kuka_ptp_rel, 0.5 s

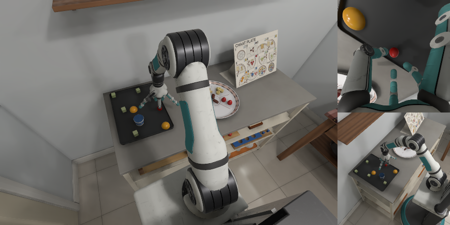R joints 7 38 98 0 45 12, 616 -70 910, 0 0 -100, 94 -34 0, 52, tips 0 -34 146, 112 -36 129, 20 27 147, -20 28 147, -110 -36 132. Torso joints 700. Base. Camera 10 154 1639, 55 -26 -79, -43 -90 0

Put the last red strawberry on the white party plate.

PTP_REL {A1 0.03, A2 4.72, A3 -0.43, A4 -0.31, A5 -4.47, A6 -4.02}
GRIP(35.0)
SET_thumb({thumb_x 0.0, thumb_y 6.7, thumb_z 0.0})
SET_middle({middle_x -4.7, middle_y -6.2, middle_z 0.1})
SET_ring({ring_x 4.7, ring_y -6.2, ring_z 0.1})
